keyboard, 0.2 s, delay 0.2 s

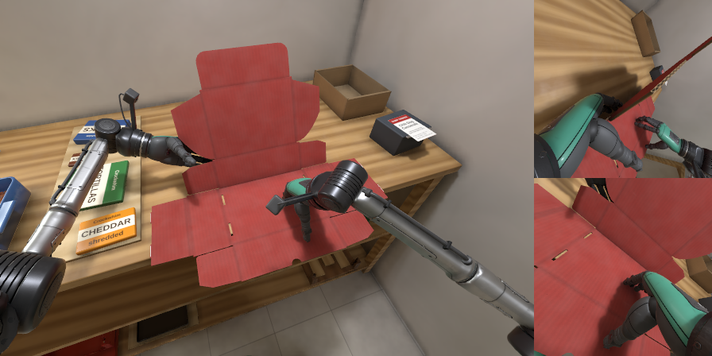R 68 475 318, 1 100 -7, -32 7 95, 96, tips 15 -12 123, 21 106 124, 4 111 123, -13 107 122, -28 104 102. L -145 388 425, 87 8 -49, -38 -54 -75, 96, tips 15 12 123, 21 -106 124, 4 -106 125, -13 -107 122, -28 -104 102. Base. Head 3 43. Camera 1345, 0 73 68, 100 0 0

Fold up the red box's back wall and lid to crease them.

R> x7 middle 0 -1 -1 L> a1 f1 w1 middle 1 -1 0
